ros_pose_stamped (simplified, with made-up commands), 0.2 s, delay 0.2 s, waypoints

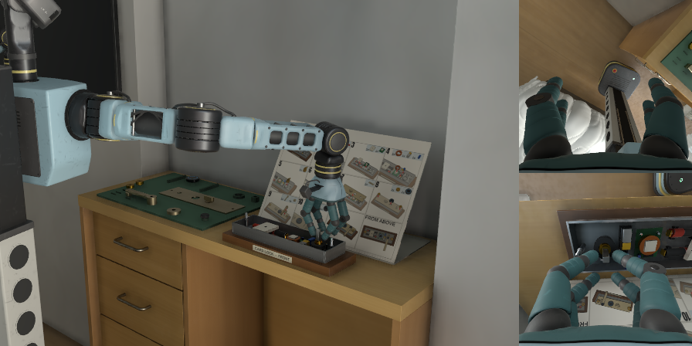R 258 -702 73, 1 4 -100, 25 97 4, 18, tips 19 -17 132, 19 17 131, -19 16 131, -19 -16 131. L 299 300 257, 0 0 -100, 39 -92 0, 112, tips 19 66 131, 19 -66 131, -19 -66 131, -19 66 131. Base. Camera -1067 -1218 613, 85 44 -27, 46 -89 0
right_pose: {position: {x: 0.2584, y: -0.7018, z: 0.0735}, orientation: {x: 0.125, y: 0.992, z: 0.018, w: 0.004}}
right_gripper: {position: 0.0175}
right_thumb: {thumb_x: 0.0186, thumb_y: -0.0168, thumb_z: 0.1315}
right_index: {index_x: 0.0186, index_y: 0.0169, index_z: 0.1312}
right_middle: {middle_x: -0.0186, middle_y: 0.0163, middle_z: 0.1310}
right_ring: {ring_x: -0.0186, ring_y: -0.0165, ring_z: 0.1310}
left_pose: {position: {x: 0.2989, y: 0.3001, z: 0.2567}, orientation: {x: -0.980, y: -0.198, z: -0.001, w: 0.001}}
left_gripper: {position: 0.1117}
left_thumb: {thumb_x: 0.0186, thumb_y: 0.0661, thumb_z: 0.1310}
left_index: {index_x: 0.0186, index_y: -0.0661, index_z: 0.1310}
left_middle: {middle_x: -0.0186, middle_y: -0.0661, middle_z: 0.1310}
left_ring: {ring_x: -0.0186, ring_y: 0.0661, ring_z: 0.1310}
base: {forward: 0.0000, left: 0.0000, turn_left: 0.000}

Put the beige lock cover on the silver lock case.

right_pose: {position: {x: 0.2584, y: -0.7018, z: 0.1015}, orientation: {x: 0.127, y: 0.992, z: 0.021, w: 0.007}}
right_thumb: {thumb_x: 0.0186, thumb_y: -0.0167, thumb_z: 0.1316}
right_index: {index_x: 0.0186, index_y: 0.0169, index_z: 0.1317}
right_middle: {middle_x: -0.0186, middle_y: 0.0168, middle_z: 0.1312}
right_ring: {ring_x: -0.0186, ring_y: -0.0159, ring_z: 0.1303}
left_pose: {position: {x: 0.2990, y: 0.3009, z: 0.2566}, orientation: {x: -0.981, y: -0.193, z: 0.003, w: 0.001}}
base: {forward: 0.0002, left: 0.0002, turn_left: 0.000}
